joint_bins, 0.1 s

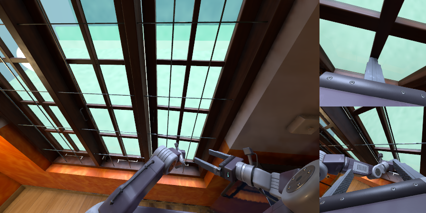R joints 52 2 146 68 70 50, 350 -188 1194, 62 62 -48, 59 -77 -24, 110. L joints -38 80 73 55 -34 152, 608 -89 877, 80 -4 -60, -6 -100 -1, 0. Torso joints 762. Camera 32 6 1694, 83 8 -56, 9 -100 0

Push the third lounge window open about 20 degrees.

128 128 128 128 128 128 255 130 131 119 133 132 119 0 128
